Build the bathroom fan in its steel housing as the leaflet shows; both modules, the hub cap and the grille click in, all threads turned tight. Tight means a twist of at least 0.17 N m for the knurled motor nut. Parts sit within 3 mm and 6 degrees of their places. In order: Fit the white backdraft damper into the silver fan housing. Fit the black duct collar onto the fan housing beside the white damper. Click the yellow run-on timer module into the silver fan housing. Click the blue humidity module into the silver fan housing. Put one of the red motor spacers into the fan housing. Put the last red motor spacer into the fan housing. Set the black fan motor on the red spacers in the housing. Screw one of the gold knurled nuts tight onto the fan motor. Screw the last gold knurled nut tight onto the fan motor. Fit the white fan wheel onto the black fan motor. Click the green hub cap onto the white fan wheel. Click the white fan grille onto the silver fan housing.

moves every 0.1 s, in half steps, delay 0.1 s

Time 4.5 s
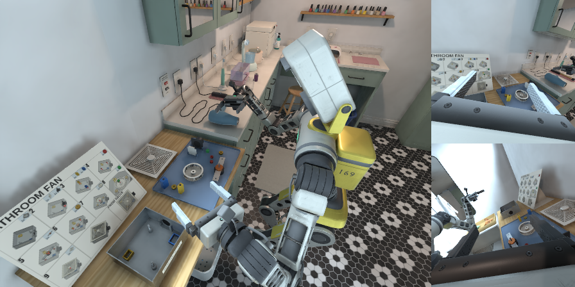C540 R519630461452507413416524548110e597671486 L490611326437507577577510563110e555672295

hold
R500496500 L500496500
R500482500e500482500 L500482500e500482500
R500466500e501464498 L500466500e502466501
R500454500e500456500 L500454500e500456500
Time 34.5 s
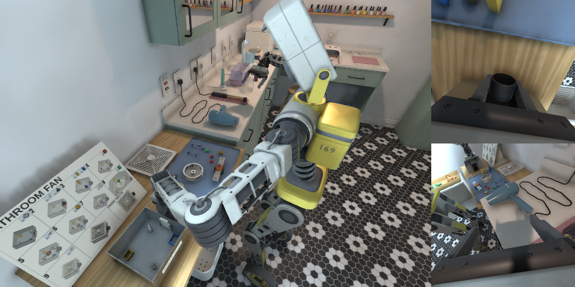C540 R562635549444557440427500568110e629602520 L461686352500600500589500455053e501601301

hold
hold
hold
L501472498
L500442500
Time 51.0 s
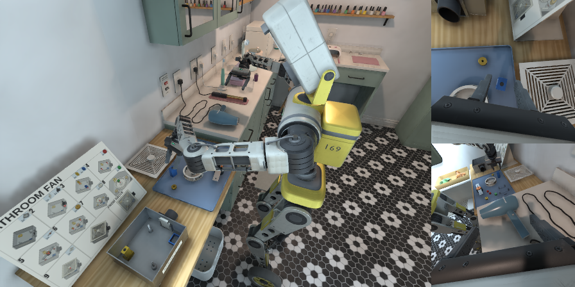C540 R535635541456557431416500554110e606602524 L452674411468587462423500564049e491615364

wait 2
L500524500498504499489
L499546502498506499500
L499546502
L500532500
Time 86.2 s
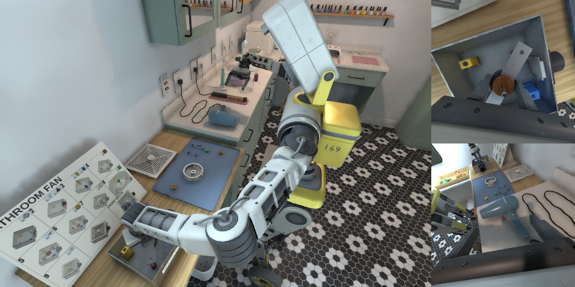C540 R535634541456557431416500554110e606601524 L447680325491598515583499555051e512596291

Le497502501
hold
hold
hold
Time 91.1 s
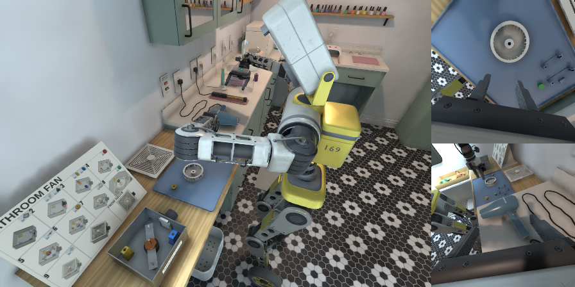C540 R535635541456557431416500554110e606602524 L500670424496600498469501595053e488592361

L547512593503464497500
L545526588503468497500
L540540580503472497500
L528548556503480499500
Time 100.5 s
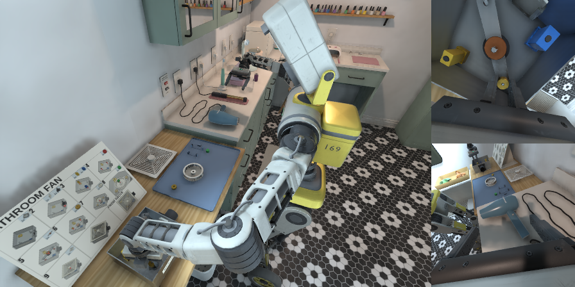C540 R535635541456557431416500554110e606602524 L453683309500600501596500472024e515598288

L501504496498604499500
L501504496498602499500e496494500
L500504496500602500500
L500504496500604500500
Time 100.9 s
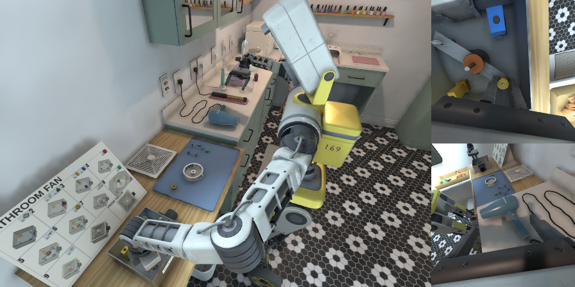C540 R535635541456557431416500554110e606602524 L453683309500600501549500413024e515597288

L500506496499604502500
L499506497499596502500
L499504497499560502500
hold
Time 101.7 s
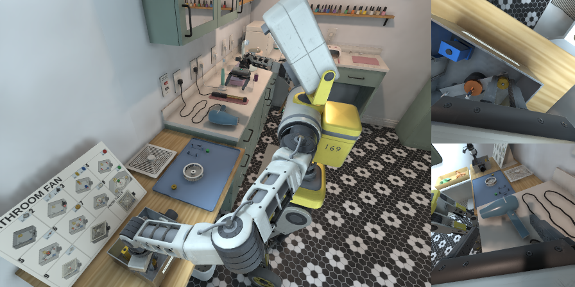C540 R535635541456557431416500554110e606602524 L453683308500600500485500401024e515598288

L499506497500500500510
L499506497500500500508
hold
hold
L501498503
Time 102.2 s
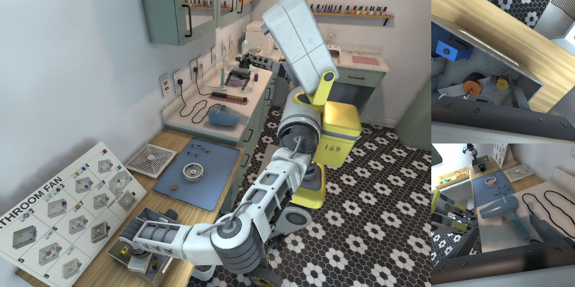C540 R535635541456557431416500554110e606602524 L453684308500600500485500401032e515598288

hold
L497500501500492500500
L497500501500454500500
L500500500500414500500
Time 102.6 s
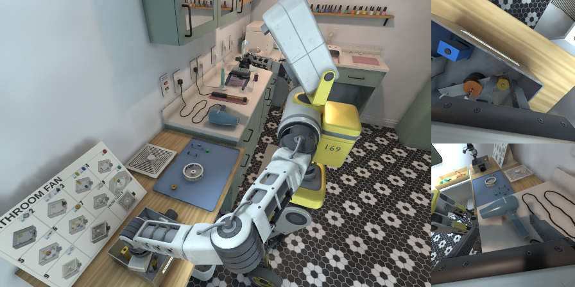C540 R535634541456557431416500554110e606602524 L452683308500600500492500400032e515598289

L502500501500396500500
L500500500500392500500e496494500
L500500500500390500500
L499498502500390500500
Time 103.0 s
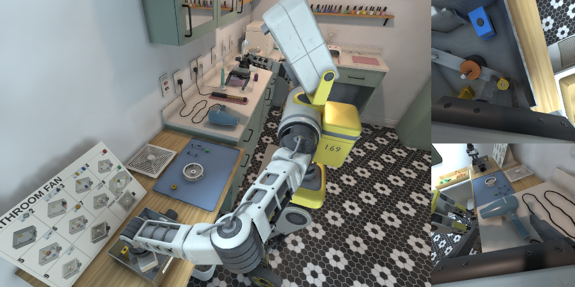C540 R535634541456557431416500554110e606602524 L452683308500600500565500424032e515597289

L500500500500392500500
L501502498500392500500
L500500500500390500500
L500500500500390500500
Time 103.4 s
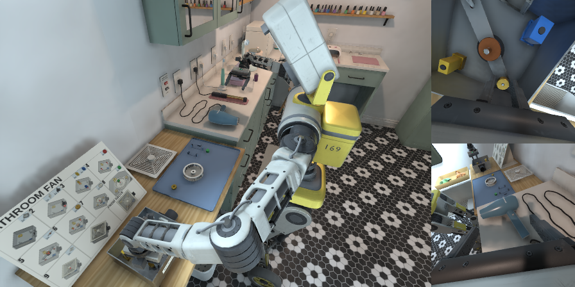C540 R535635541456557431416500554110e606602524 L453684308500600500600500497032e515598289

L500500500500392500500
L500500500500392500500e498494499
L500500500500392500500
L499500502500392500500
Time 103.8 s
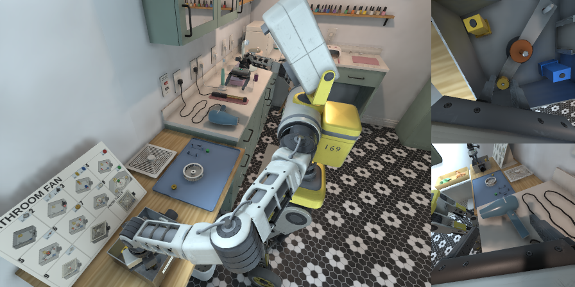C540 R535635541456557431416500554110e606602524 L453684308500600500577500564032e515597289

L500500500500392500500
L500500500500390500500
L501500498500390500500
L500500500500392500500e498496499
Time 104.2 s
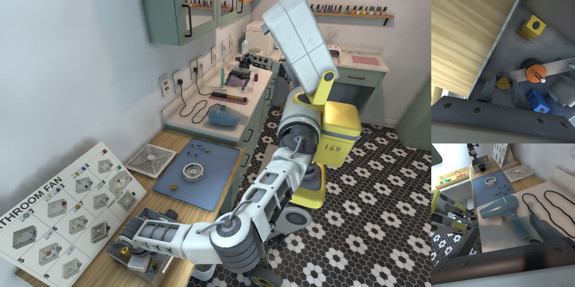C540 R535635541456557431416500554110e606602524 L453684308500600500494500600032e515598289

L500500500500392500500
L499500502500392500500
L500500500498392499500
L500500500500392500500
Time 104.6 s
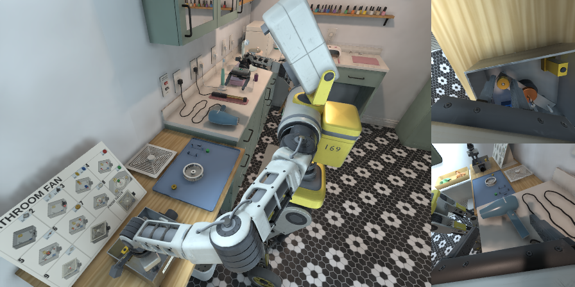C540 R535635541456557431416500554110e606602524 L453684308500600500423500563032e515597289

L500500500500390500500e498494499
L501500498500390500500
L497498501500392500500
L500500500500392500500
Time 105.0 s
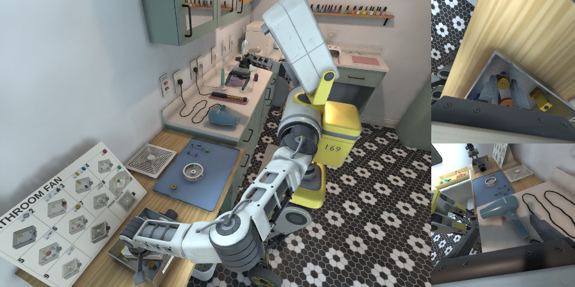C540 R535635541456557431416500554110e606602524 L453683308500600500401500486032e514597289

L500500500500392500500
L501502498500398500500
L500500500500436500500
hold
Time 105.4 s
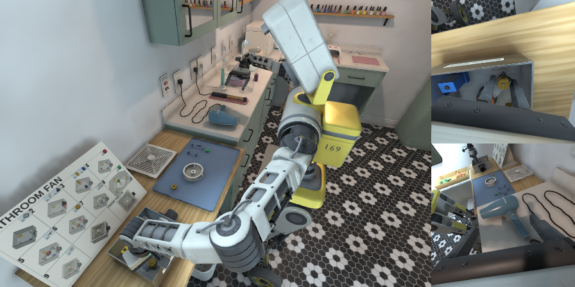C540 R535635541456557431416500554110e606602524 L453684308500600500438500421032e515597289

hold
L500500500500500500493
hold
L500500500500500500493
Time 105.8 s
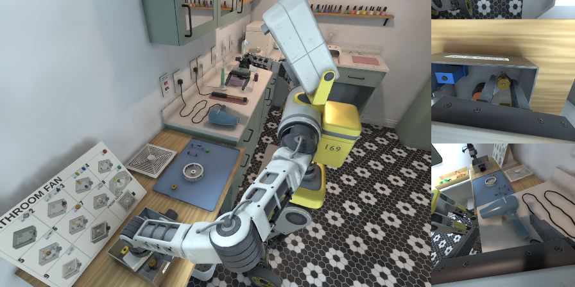C540 R535635541456557431416500554110e606602524 L452683308500600500441500419025e515597289

hold
L500500500500500500493
L500500500500500500504
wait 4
L500500500500546500500
L500500500500592500500e497496501
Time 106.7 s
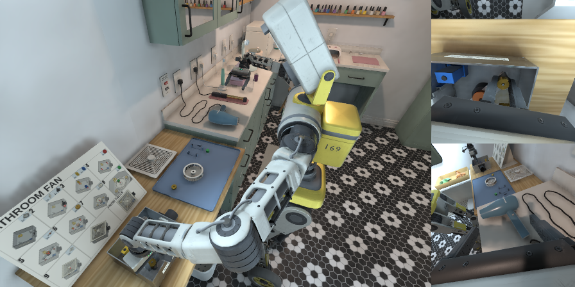C540 R535635541456557431416500554110e606602524 L452683308500600500438500422024e515597289

L500500500500608500500
L500500500500608500500
L500500500500608500500
L500500500500610500500
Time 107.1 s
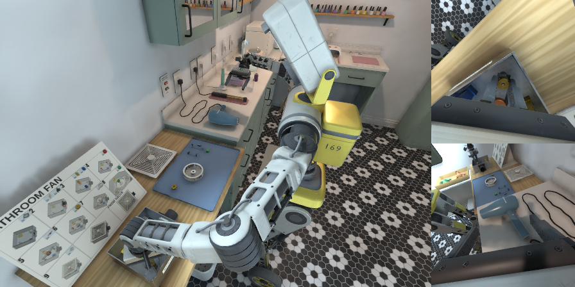C540 R535635541456557431416500554110e606601524 L452683308500600500400500491024e515597289

L500500500500610500500
L500502500500608500500
L500502500500608500500e496496500
L500502500500608500500
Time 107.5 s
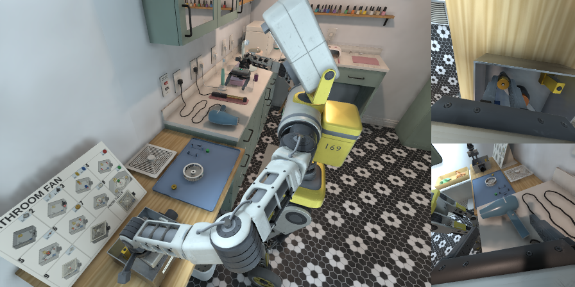C540 R535635541456557431416500554110e606601524 L452683308500600500426500568024e514597289

L500502500500608500500
L500502500500610500500
L500502500500610500500
L500502500500608500500
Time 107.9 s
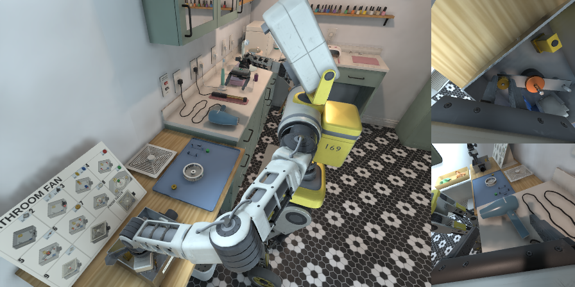C540 R535634541456557431416500554110e606602524 L452683308500600500500500600024e515598289

L500502500500608500500
L500502500500608500500e498496499
L500502500500608500500
L500502500500610500500
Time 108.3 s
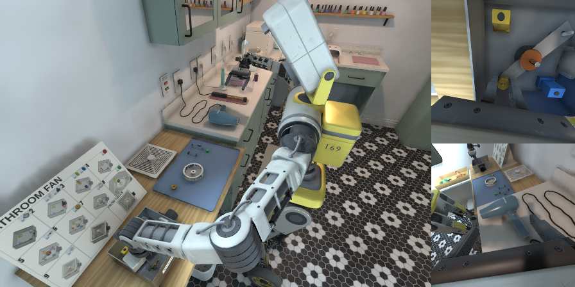C540 R535635541456557431416500554110e606602524 L452684308500600500573500568024e514597289

L500502500499610502500
L500502500500608500500
L500502500500608500500
L500502500500608500500e498496499
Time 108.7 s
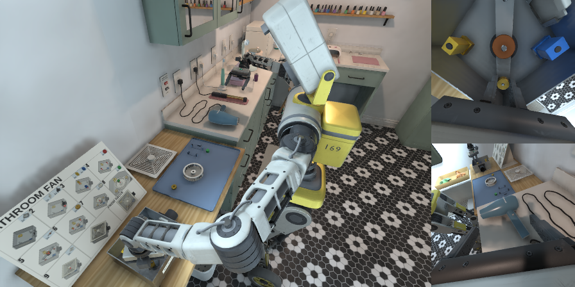C540 R535634541456557431416500554110e606602524 L452684308500600500600500492024e515598289

L500502500500608500500
L500502500500610500500
L500502500500610500500
L500502500500608500500
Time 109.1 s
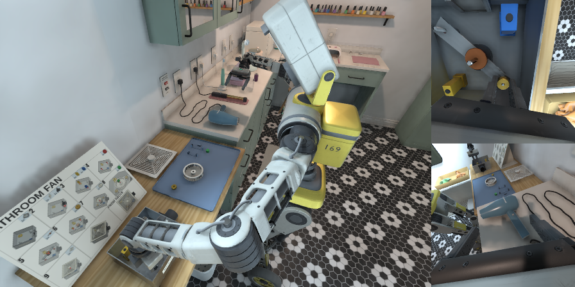C540 R535635541456557431416500554110e606602524 L452684308500600500561500421024e515598289

L500502500500608500500
L500502500500602500500
L500502500500562500500
L500502500500522500500
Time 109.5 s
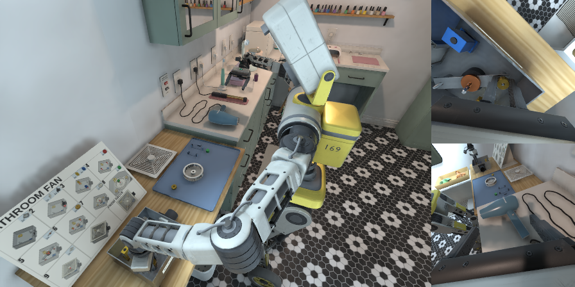C540 R535634541456557431416500554110e606602524 L452684308500600500490500401024e515598288

hold
hold
L500502500500494500510e497494501
L500502500500484500508e497492501
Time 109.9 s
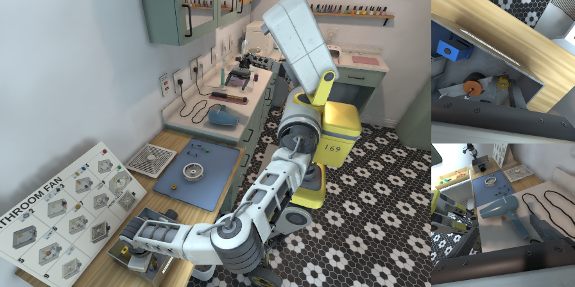C540 R535635541456557431416500554110e606602524 L452684308500600500486500401024e515598289

L500500500500448500500
L500498500500412500500
L500500500500394500500
L500500500500392500500
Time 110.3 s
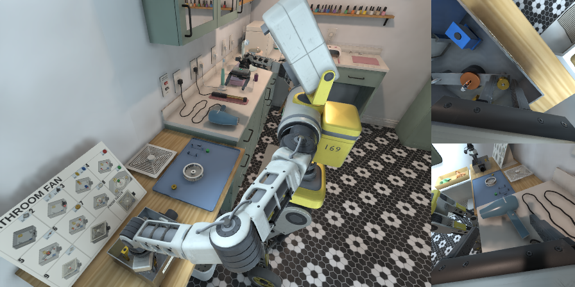C540 R535635541456557431416500554110e606602524 L453684308500600500533500406032e515598289

L500500500500392500500
L500500500500392500500
L500500500500392500500
L500500500500392500500e496494500
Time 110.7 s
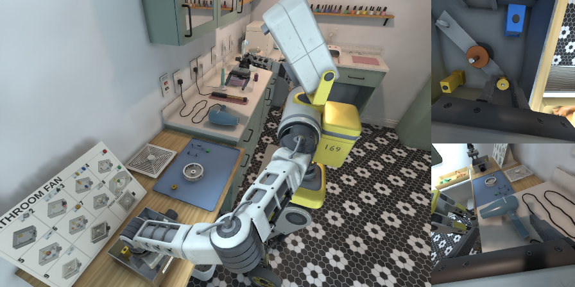C540 R535635541456557431416500554110e606602524 L453684308500600500587500451032e515598289

L500500500500392500500
L497498501499392502500
L500500500500392500500
L500500500500392500500
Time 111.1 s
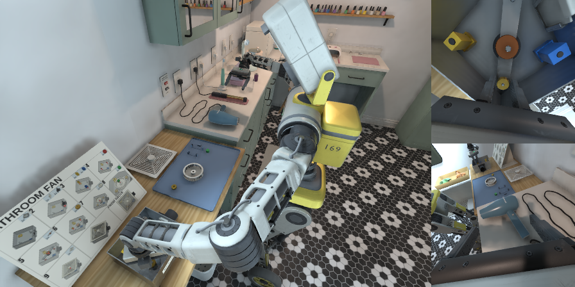C540 R535635541456557431416500554110e606602524 L452684308500600500595500531032e514597289

L500500500500392500500
L500500500500392500500
L500500500500392500500e498494499
L500500500500392500500
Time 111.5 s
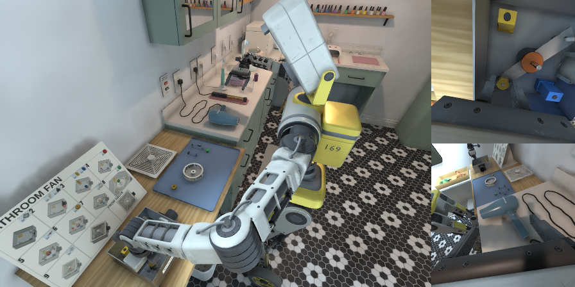C540 R535635541456557431416500554110e606602524 L453684308500600500533500595032e514597289

L499498502500392500500
L501500498500392500500
L501500498500392500500
L500500500500392500500
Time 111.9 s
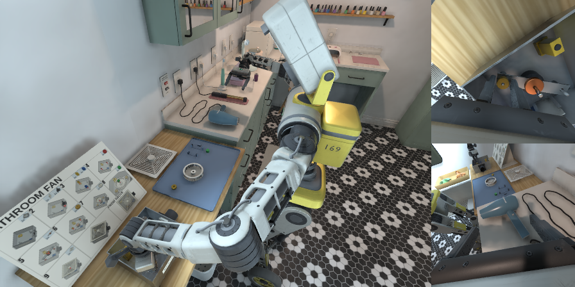C540 R535635541456557431416500554110e606602524 L452684308500600500453500588032e515597289

L500500500500392500500e498494499
L500500500500392500500
L499498502500394500500
L500500500500394500500
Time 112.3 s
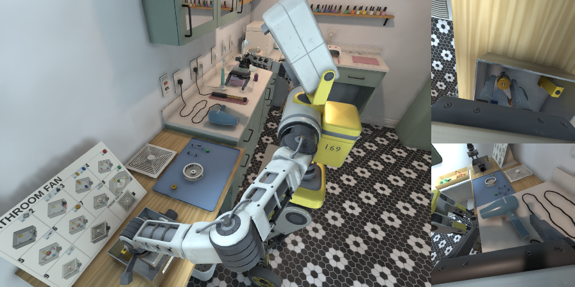C540 R535634541456557431416500554110e606602524 L452683308500600500403500525032e514597289

L500500500500392500500
L500500500500392500500
L500500500500392500500
L500500500500398500500e496496500
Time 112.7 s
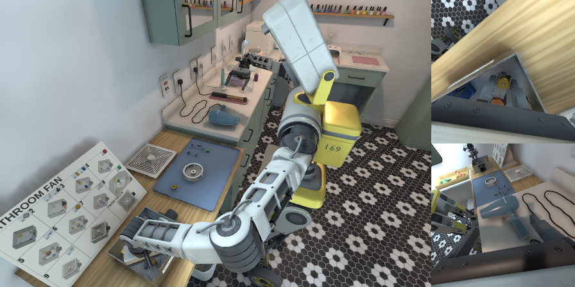C540 R535635541456557431416500554110e606602524 L452683308499600500415499447032e515597289

L500500500500436500500
hold
hold
L501500498501500498493
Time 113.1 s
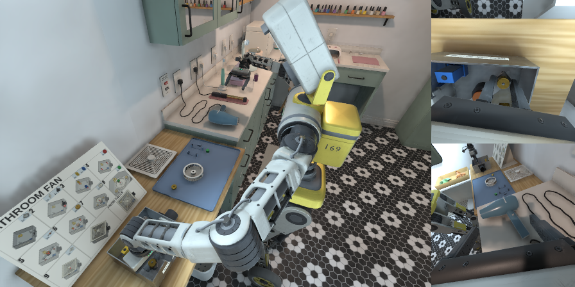C540 R535635541456557431416500554110e606602524 L452683308499600500442499419032e514597289

hold
L500500500500500500493
hold
hold
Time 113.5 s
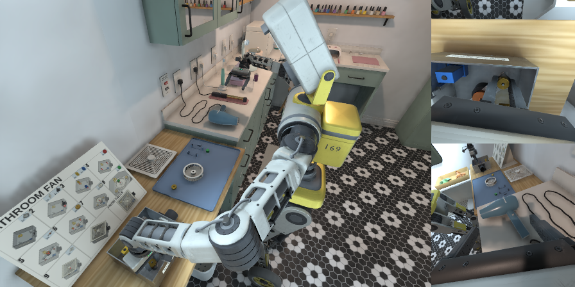C540 R535635541456557431416500554110e606602524 L453683308500600500442500418024e514597289

hold
L500500500500548500493
L500500500500594500504
L500500500500606500500
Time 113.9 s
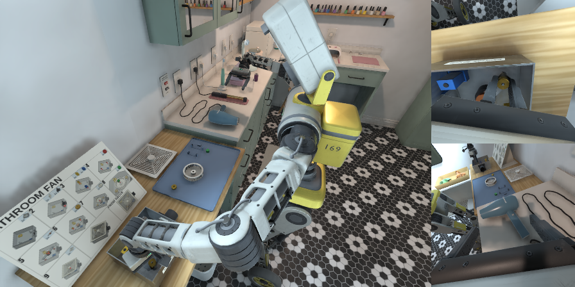C540 R535635541456557431416500554110e606602524 L452683308500600500418500443023e514597289

L500500500500608500500
L500500500500608500500
L500500500500608500500e498496499
L500500500500608500500
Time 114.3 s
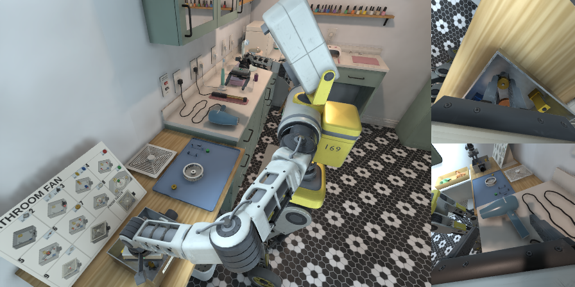C540 R535635541456557431416500554110e606602524 L452683308500600500402500522023e514597289

L502500501500610500500
L502500501500610500500
L502500501500608500500
L502500501500608500500
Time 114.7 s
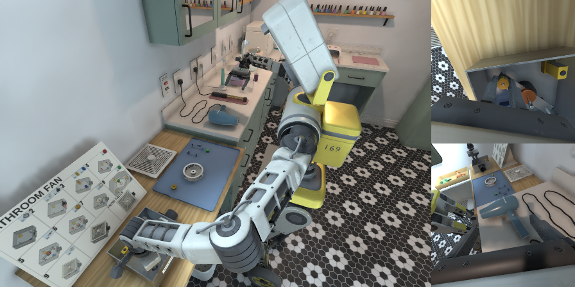C540 R535635541456557431416500554110e606602524 L452684308500600500441500581023e515597289

L502500501500608500500e498498499
L502500501500608500500
L502500501500610500500
L502500501500610500500
